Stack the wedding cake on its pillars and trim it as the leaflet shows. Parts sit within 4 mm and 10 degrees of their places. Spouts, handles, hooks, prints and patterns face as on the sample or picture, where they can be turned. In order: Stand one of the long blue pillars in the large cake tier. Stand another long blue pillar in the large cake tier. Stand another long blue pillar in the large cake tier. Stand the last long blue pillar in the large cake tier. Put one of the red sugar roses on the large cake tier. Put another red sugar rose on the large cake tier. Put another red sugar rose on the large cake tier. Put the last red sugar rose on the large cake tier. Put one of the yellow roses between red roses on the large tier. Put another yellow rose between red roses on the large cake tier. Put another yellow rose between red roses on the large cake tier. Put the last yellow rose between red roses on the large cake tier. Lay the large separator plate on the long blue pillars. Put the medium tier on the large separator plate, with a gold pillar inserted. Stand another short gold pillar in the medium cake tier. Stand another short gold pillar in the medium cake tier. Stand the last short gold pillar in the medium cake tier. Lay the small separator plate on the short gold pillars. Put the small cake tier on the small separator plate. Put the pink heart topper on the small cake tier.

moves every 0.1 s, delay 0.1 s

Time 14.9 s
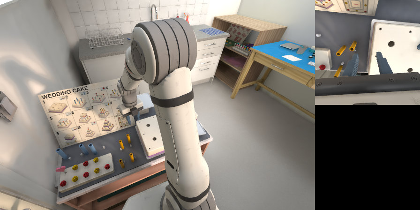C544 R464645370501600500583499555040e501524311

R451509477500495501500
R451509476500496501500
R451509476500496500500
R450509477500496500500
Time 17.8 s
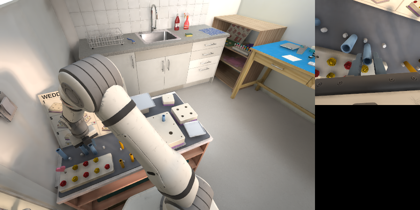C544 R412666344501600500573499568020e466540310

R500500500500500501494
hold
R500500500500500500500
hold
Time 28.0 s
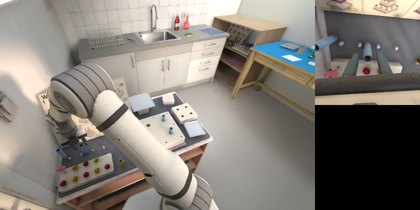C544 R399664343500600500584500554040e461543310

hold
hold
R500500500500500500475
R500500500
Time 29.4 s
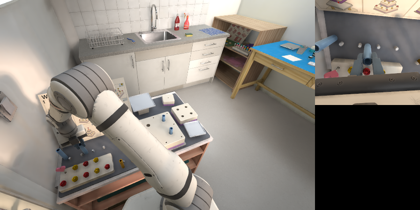C544 R400661343500600500584500554018e464541309

R524468511
R538475517
R546483520
R549489521
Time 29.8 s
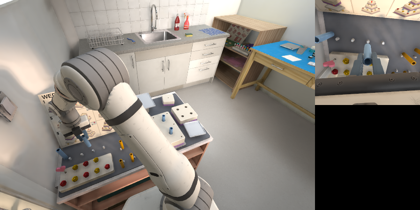C544 R409649348500600500584500554018e473534308

R549492522
R549493522
R550494522
R550494522
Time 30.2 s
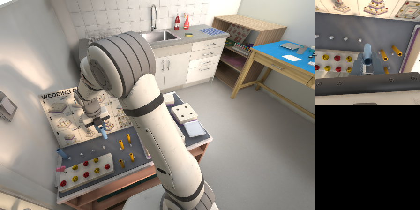C544 R431645357500600500584500554018e486528309

R549493522
R549493522
R549494522
R549494522
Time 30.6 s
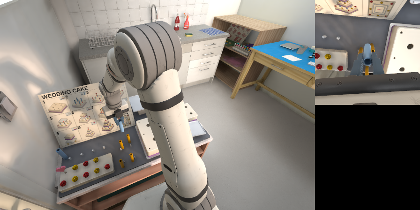C544 R452642367500600500584500554018e497524310

R550495522
R549496522
R546501521
R540507518
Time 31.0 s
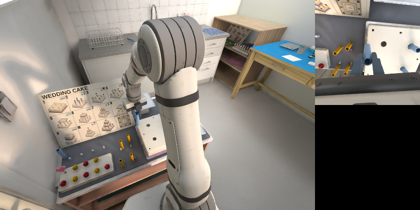C544 R474640377500600500584500554018e506523311

R524514511
R508517504
R500511500
hold
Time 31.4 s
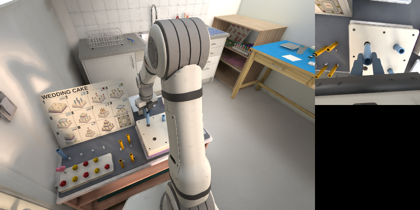C544 R485645382500600500584500554018e509524316

hold
hold
R499505500
R499510500
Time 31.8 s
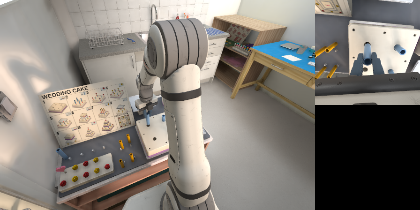C544 R485646382500600500584500554018e508525317

R499510500
R500508500
R500508500
R500511500
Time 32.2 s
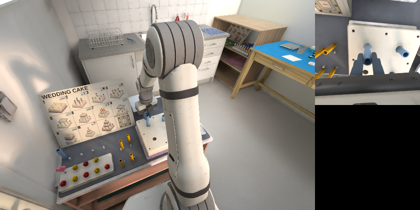C544 R485650382500600500584500554018e507526319

R500518500
R500522501
R500525500
R500526500
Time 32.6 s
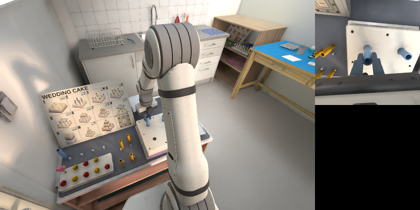C544 R485655382500600500584500554018e506528324

R500525500
R501521500
R501515500
hold
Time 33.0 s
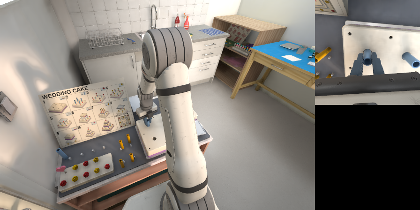C544 R485662382500600500584500554019e505531327

R500508500
hold
R500507500
R500504500
R500501500500500500522
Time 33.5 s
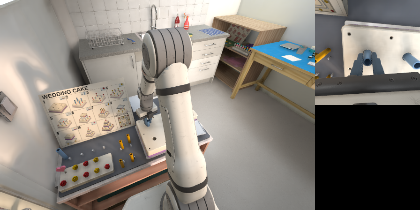C544 R485662382500600500584500554018e504531327

hold
hold
R500499500
hold
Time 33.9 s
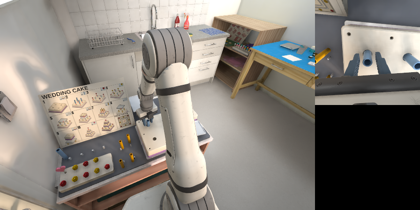C544 R485662382500600500584500554040e505531327

hold
R500500500
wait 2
R500491500
R500482500500499500500
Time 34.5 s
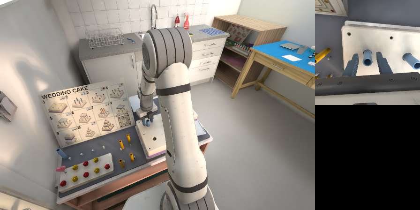C544 R485662382500600500584500554040e505530327

R499472499500497500500
R497466498500494501500
R490464496500489503500
R481467493501485504500
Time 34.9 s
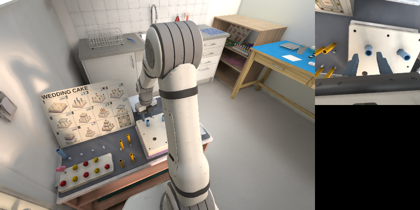C544 R484649381499600501580501560040e507526319

R470476489501483504500
R462486485501483504500
R456496483501484505500
R453503481501484505500
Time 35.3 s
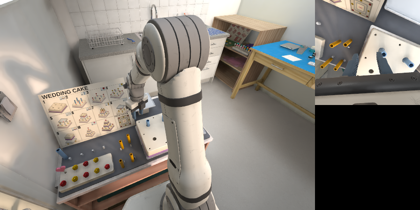C544 R467640375491600501560504580040e505522310

R451507481501484504500
R450508481501485504500
R451508481501485505500
R451508480501485505500
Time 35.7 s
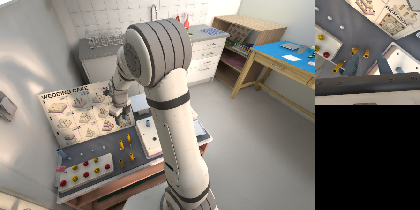C544 R448643368486599500542506591040e499524310

R451508480501485505500
R451508481501484505500
R451508480501484505500
R451507480501485505500
